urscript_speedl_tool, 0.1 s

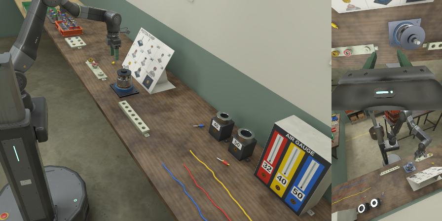R -254 719 1527, 0 100 0, 52 0 -85, 60. Base. Camera 911, 5 58 81, 100 -8 0

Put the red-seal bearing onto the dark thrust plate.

speedl(in_tool([-0.044, -0.209, 0.072, 0.00, 0.00, 0.00]), a=5)
rq_move(117)
set_base([0.000, 0.000, 0.00])
